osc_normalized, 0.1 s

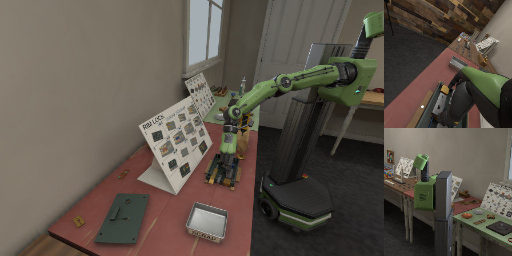R 206 -816 62, 7 6 -100, 77 -64 1, 44, tips 15 6 124, 15 87 125, 7 43 74, -10 40 66. Base. Camera 726 -1193 550, -83 31 -45, 34 94 3

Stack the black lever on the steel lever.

[0.001, 0.001, 0.007, 0.003, -0.013, 0.014, 0.00, 0.000, 0.000, 0.000, 0.000, 0.000, 0.000, 0.000, 0.000, 0.000, 0.000, 0.000, 0.000, 0.000, 0.000, 0.000]
